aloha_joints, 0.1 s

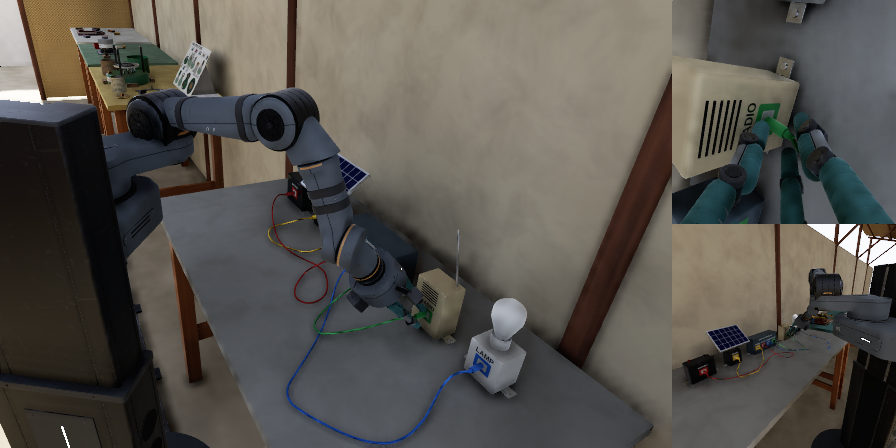R joints 34 78 72 85 84 38 58, 145 -629 55, 37 -54 -76, -93 -16 -33, 30. Torso joints 865. Base. Camera -638 -494 690, 87 6 -48, 10 -99 7
[0.600, 1.354, 1.255, 1.476, 1.464, 0.668, 1.016, 0.23, 0.865, 0.000, 0.000, 0.000]

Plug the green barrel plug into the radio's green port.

[0.589, 1.372, 1.236, 1.497, 1.460, 0.668, 1.010, 0.23, 0.865, 0.000, 0.000, 0.000]
